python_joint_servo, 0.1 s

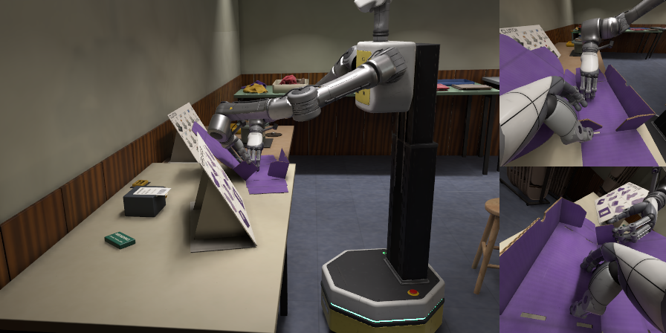R joints 38 37 -54 105 63 -58 -17, 574 -61 798, 2 1 -100, 23 97 1, 76, tips 11 5 134, 25 96 135, 6 97 135, -11 98 131. L joints 65 37 -64 63 124 -78 -41, 628 116 878, -55 -10 -83, -18 98 0, 44, tips 14 -20 134, 25 -80 136, 7 -81 135, -11 -82 131. Torso joints 748. Base. Camera 695 1998 1385, -4 -96 -28, -100 5 -3
right.servo_j([0.671, 0.653, -0.942, 1.828, 1.094, -1.005, -0.305])
right.gripper.move(0.076)
right.move_thumb(0.011, 0.005, 0.134)
right.move_index(0.025, 0.096, 0.135)
right.move_middle(0.006, 0.097, 0.135)
right.move_ring(-0.011, 0.098, 0.131)
left.servo_j([1.128, 0.640, -1.114, 1.094, 2.159, -1.356, -0.713])
left.gripper.move(0.044)
left.move_thumb(0.014, -0.020, 0.134)
left.move_index(0.025, -0.080, 0.136)
left.move_middle(0.007, -0.081, 0.135)
left.move_ring(-0.011, -0.082, 0.131)
torso.move(0.748)
base.move(0.000, 0.000, 0.000)

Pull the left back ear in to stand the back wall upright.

right.servo_j([0.668, 0.645, -0.952, 1.805, 1.102, -1.002, -0.321])
right.gripper.move(0.061)
right.move_thumb(0.012, 0.011, 0.134)
right.move_middle(0.006, 0.097, 0.137)
left.servo_j([1.095, 0.641, -1.139, 1.115, 2.152, -1.313, -0.732])
left.gripper.move(0.043)
left.move_thumb(0.013, -0.020, 0.134)
left.move_middle(0.007, -0.081, 0.136)
torso.move(0.747)
